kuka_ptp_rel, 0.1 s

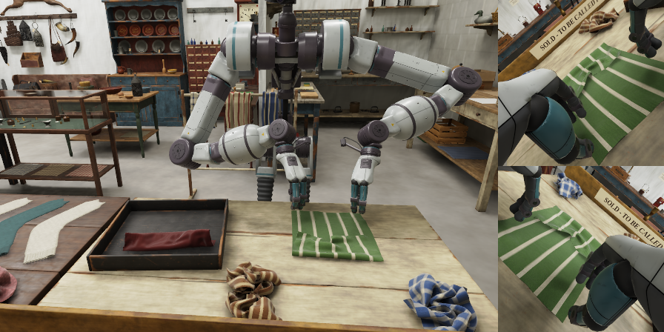R joints 35 28 -63 131 1 -91 54, 436 47 860, 2 1 -100, 96 26 2, 41, tips 21 27 153, 30 89 155, 6 88 154. L joints 37 75 -61 136 16 -53 63, 445 260 860, 3 0 -100, -97 26 -3, 40, tips 21 -27 153, 30 -88 155, 6 -89 154. Torso joints 533. Base. Camera 1499 11 1402, -93 -11 -36, -11 99 -2

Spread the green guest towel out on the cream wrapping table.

R: PTP_REL {A1 0.24, A2 0.10, A3 -0.57, A4 -0.41, A5 -0.14, A6 0.42, A7 0.48}
R: GRIP(40.3)
L: PTP_REL {A1 -0.33, A2 -0.10, A3 -0.12, A4 -0.24, A5 -0.54, A6 0.25, A7 0.21}
L: GRIP(40.1)
